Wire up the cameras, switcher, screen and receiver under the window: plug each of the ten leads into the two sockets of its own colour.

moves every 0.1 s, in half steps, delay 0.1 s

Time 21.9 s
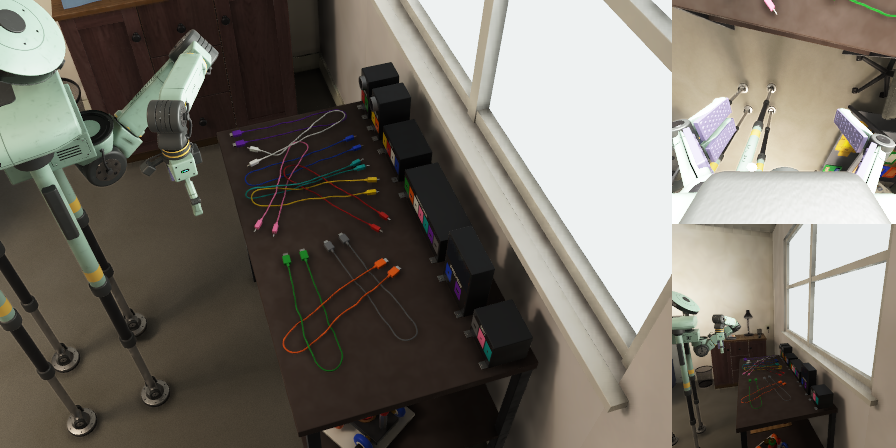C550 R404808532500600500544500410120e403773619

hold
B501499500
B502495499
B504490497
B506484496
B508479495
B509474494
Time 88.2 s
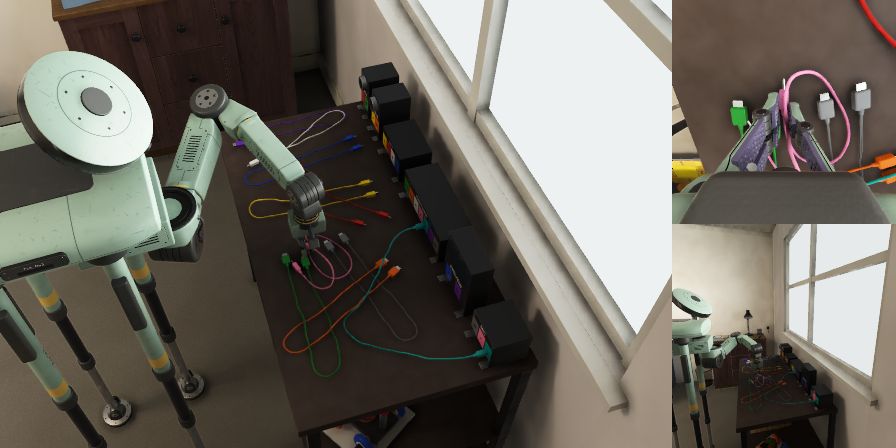C550 R470863534496599512597500526011e413797595

R504460496
R515426483500506500500
R533410467500514500500
R554432442502528500500
R571464421502542500500
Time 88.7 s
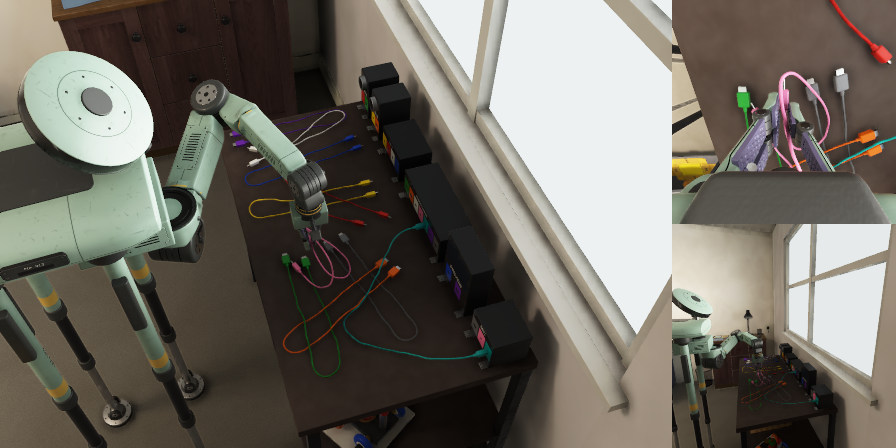C550 R474849530498599512598500521011e417791592

R579488413500548500500
R581498413500552500500
R581502415500552498500
R581504415500552498500
R579502415500552498500
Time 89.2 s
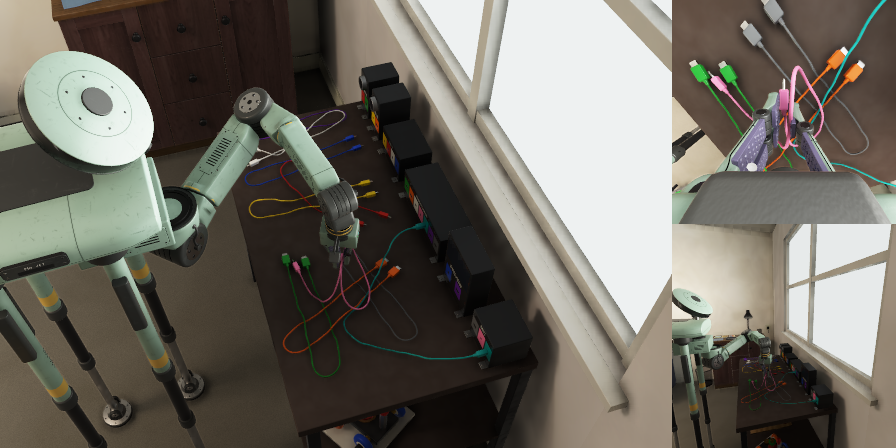C550 R494844508502599513598501478011e446788578

R583502415500554498500
R583502417500554498500
R583504419500554498500
R585502419500554498500
R585502421500554498500
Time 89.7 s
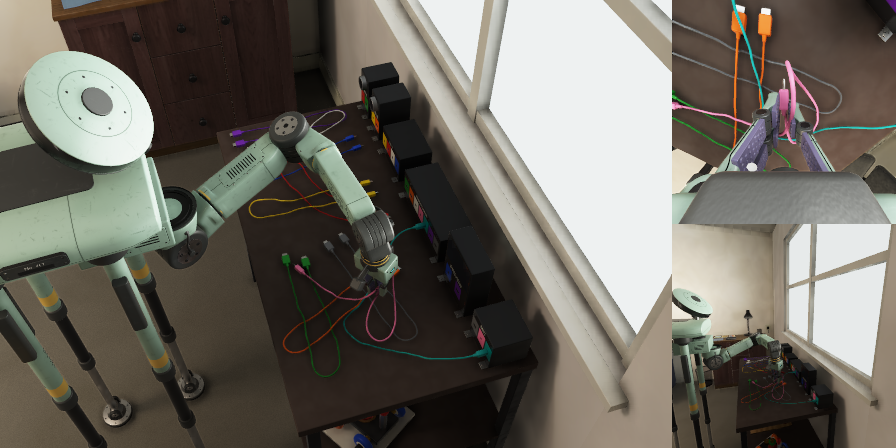C550 R516845487508599510576501435011e467792559

R587502421500554498500
R587504423498550498500
R591506422498546496500
R595510426500540496500
R594522444500524496500
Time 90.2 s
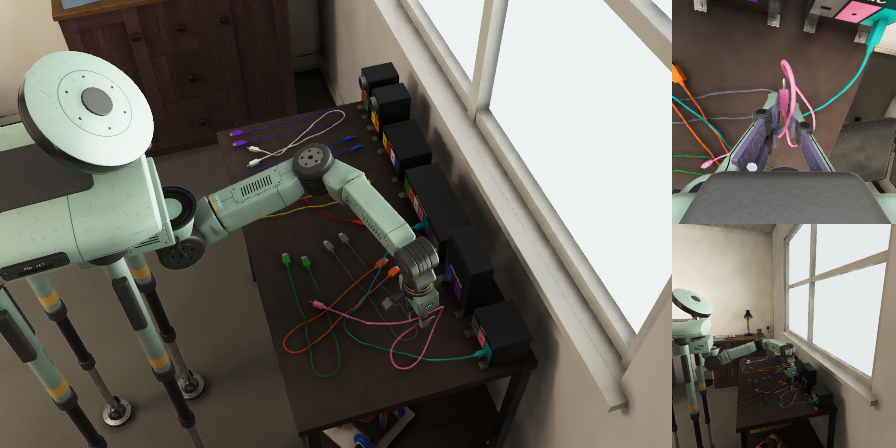C550 R539845465511599505539500408011e480796535

R587532463500510498500
R567534485500504498500
R540526500
R518512507
hold
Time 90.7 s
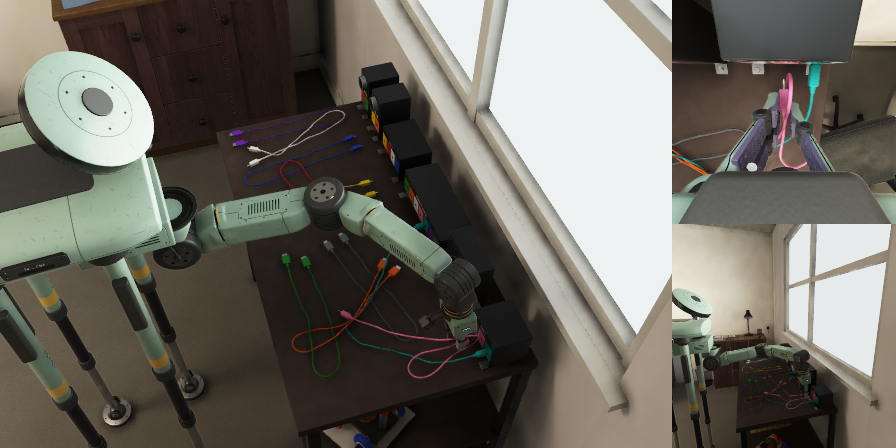C550 R558852457513599504528500404011e485802517

hold
hold
hold
R504500500
R508500500
R510500502
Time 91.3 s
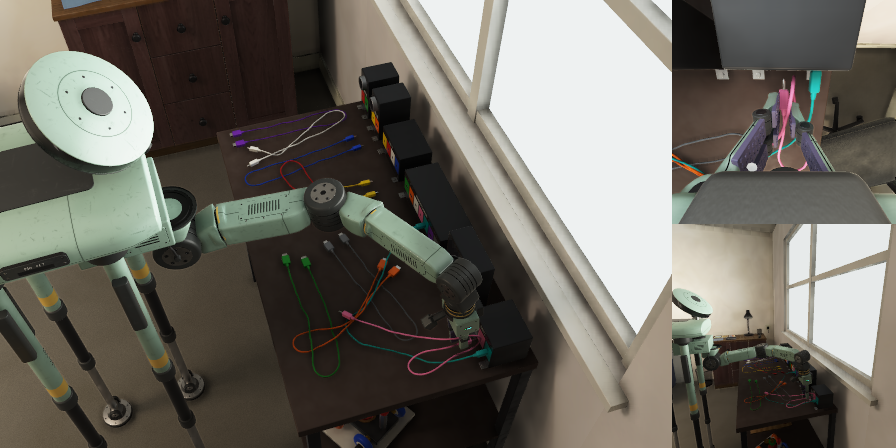C550 R559852458513599504528500404011e485802516

R510500502
R512500502
R512500502
R512500504500500498500
R512500504
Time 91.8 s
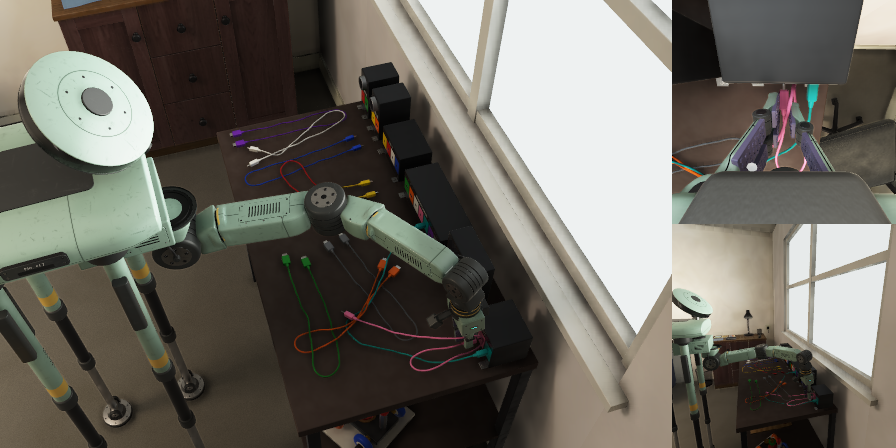C550 R562852458513599504528500404011e486803514

R512502506
R514502505
R514502505502498496500
R516502505
R520504507502500494500
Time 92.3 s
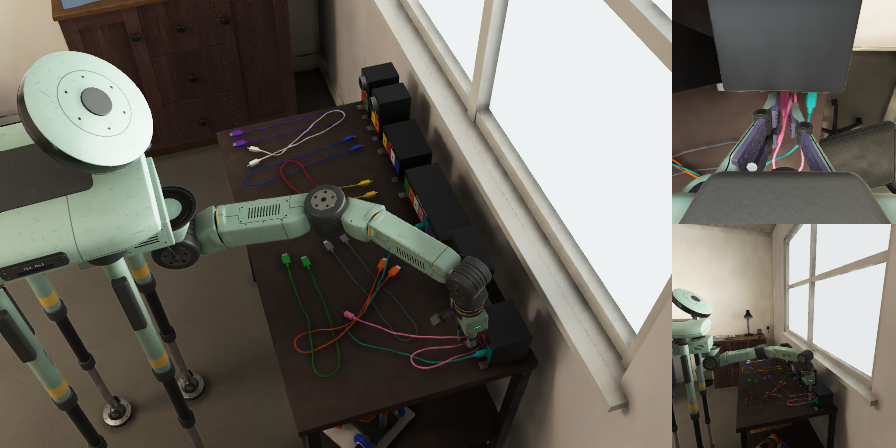C550 R564852458513599504528500404011e486803512

R498502500500500496500
R492502498500500498500
hold
hold
hold
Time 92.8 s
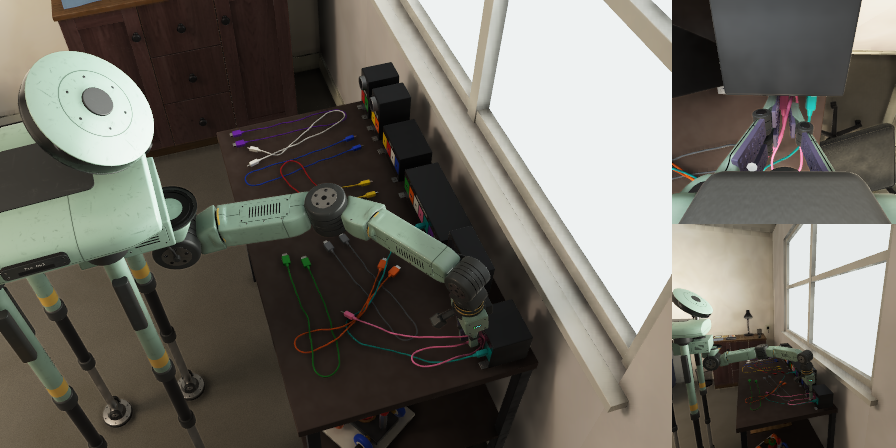C550 R565852459516599504528500404010e486803513

hold
R500502502502500500500
R504502504
R506502504
hold
R504502504
hold
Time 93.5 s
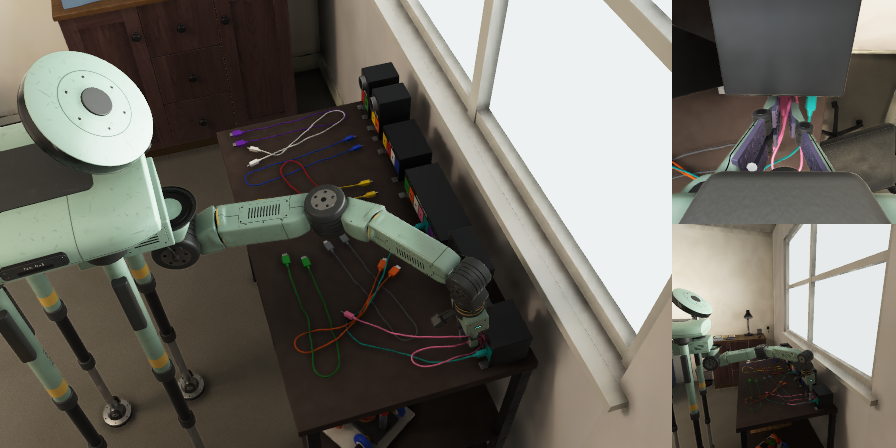C550 R565852459515599505528500404010e486803512

hold
R498502502
R494500500
R492500500502500500500
hold
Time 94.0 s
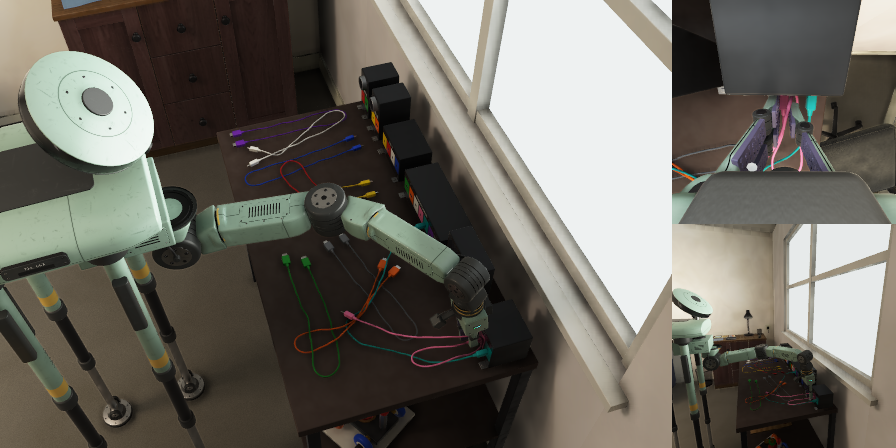C550 R565852459516599505528500404010e486803513

hold
R500498500500500500500
hold
hold
hold
R498498500500500500510
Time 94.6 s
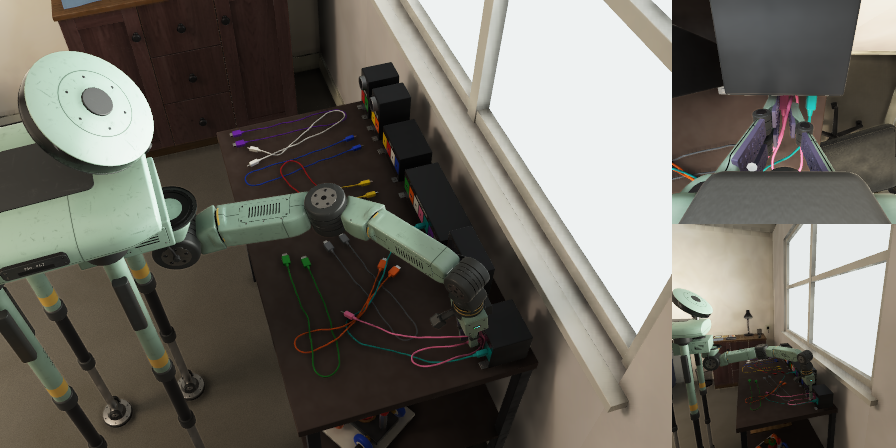C550 R565852459516599505528500404010e486803513

R498498500500500500507
hold
hold
R500500500
R496494498
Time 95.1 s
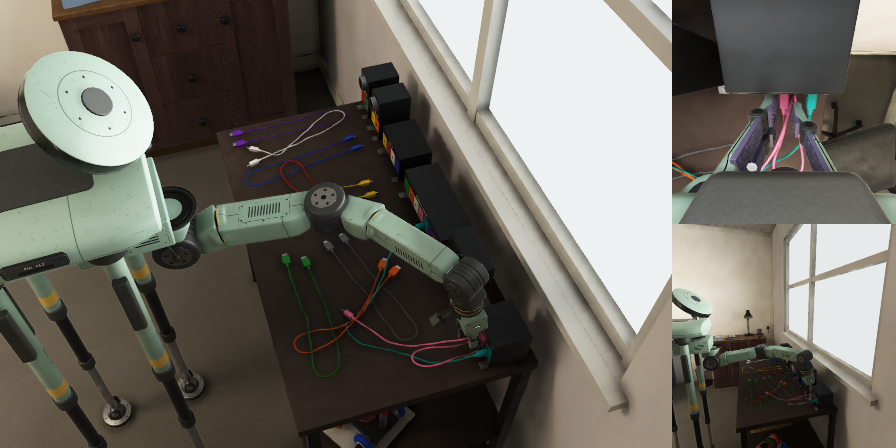C550 R564852459516599505528500404018e486802513

R490472496500500502500
R484432495
R474402495500498500500
R458392498500494500500
R444412500502482500526
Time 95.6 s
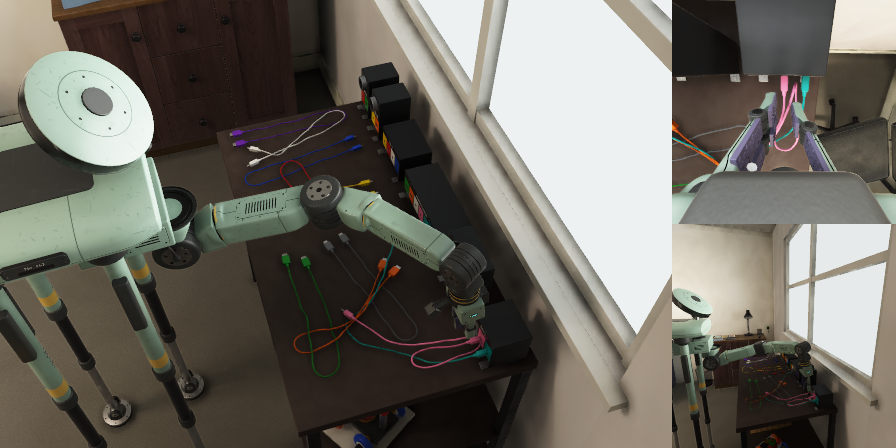C550 R560837458515599505529500404018e484796513

R430446505502458498500
R424484511502438498500
R427506515502428498500
R433514515504428498500
R433516515504426498500
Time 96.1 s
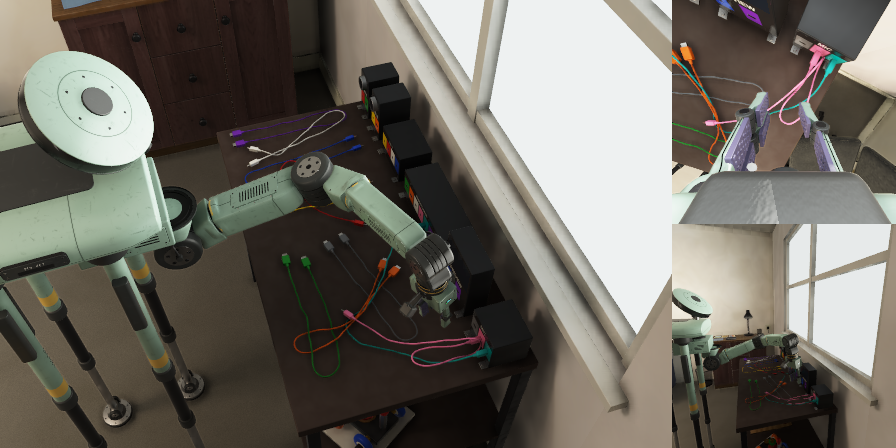C550 R541828460514598513569500427043e480786522

R433516517504424498500
R437514518504426500500
R437514522504426500500
R437516524504426500500
R439516526504430502500
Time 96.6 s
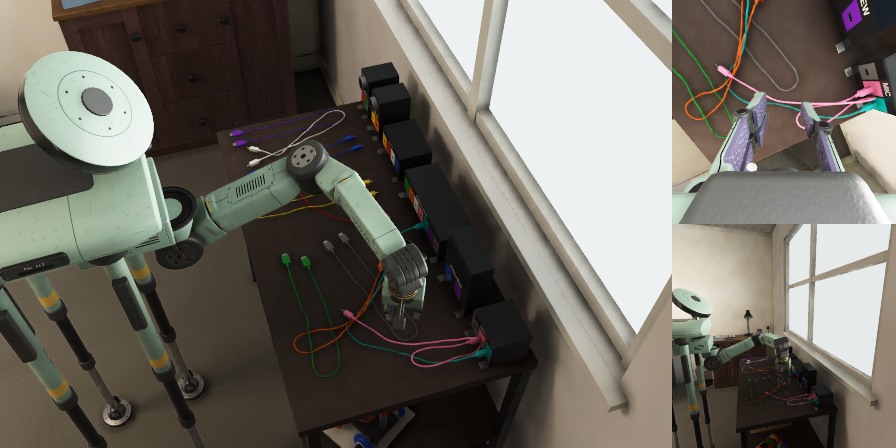C550 R524831464504597523599499487044e478783527

R439514526504440502500
R443512524504454502500
R455508518502474502500
R470506511500490502500
R486504505
